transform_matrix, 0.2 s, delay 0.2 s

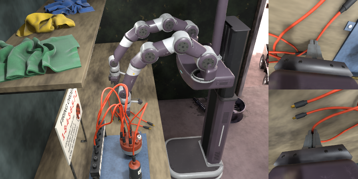R 557 -114 876, 0 1 -100, 19 98 1, 6. L 493 176 839, 1 0 -100, 3 100 0, 2. Base. Camera 432 1232 1831, 0 -81 -58, -100 4 -6
right matrix: -0.982 0.186 0.000 0.557 0.186 0.982 0.006 -0.114 0.001 0.006 -1.000 0.876; gripper: 0.006
left matrix: -1.000 0.028 0.010 0.493 0.028 1.000 0.003 0.176 -0.010 0.003 -1.000 0.839; gripper: 0.002
base: 0.000 0.000 0.000

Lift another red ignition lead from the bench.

right matrix: -0.983 0.183 0.000 0.570 0.183 0.983 0.000 -0.177 0.000 0.000 -1.000 0.894; gripper: 0.000
left matrix: -1.000 0.028 0.009 0.492 0.028 1.000 0.003 0.177 -0.009 0.003 -1.000 0.833; gripper: 0.006
